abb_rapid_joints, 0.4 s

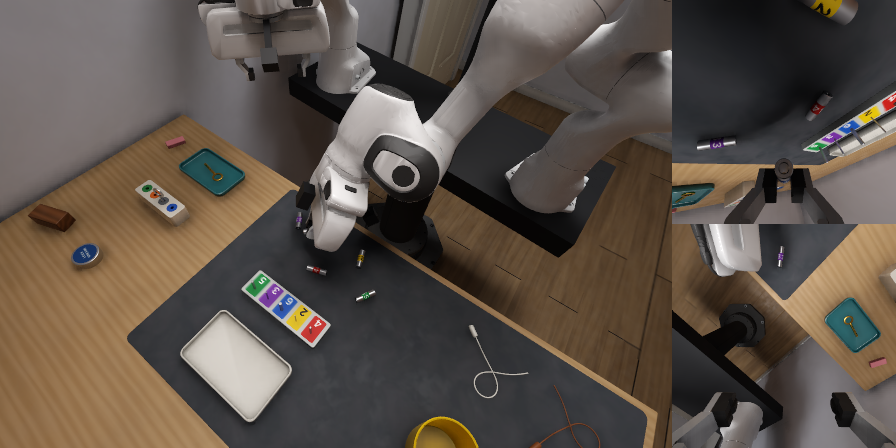R joints 88 -18 -59 131 -15 57 -191, 500 -140 254, 0 7 -100, 75 -66 -5, 80. L joints 20 26 2 122 -60 5 35, 618 62 73, 47 -13 -87, 66 71 25, 11. Camera 868 315 600, -45 -35 -82, -66 75 4
T_ROB_R: MoveAbsJ [87.5,-18.5,-59.0,131.5,-14.6,57.3,-191.4], vmax, fine, tool0;
T_ROB_R: g_MoveTo 80.0;
T_ROB_L: MoveAbsJ [20.3,26.4,2.3,121.7,-59.9,5.0,34.6], vmax, fine, tool0;
T_ROB_L: g_MoveTo 11.0;

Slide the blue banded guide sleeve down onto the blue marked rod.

T_ROB_R: MoveAbsJ [87.6,-18.4,-59.0,131.4,-14.6,57.4,-191.4], vmax, fine, tool0;
T_ROB_L: MoveAbsJ [18.2,24.5,5.8,117.6,-65.8,17.2,6.5], vmax, fine, tool0;
T_ROB_L: g_MoveTo 0.0;
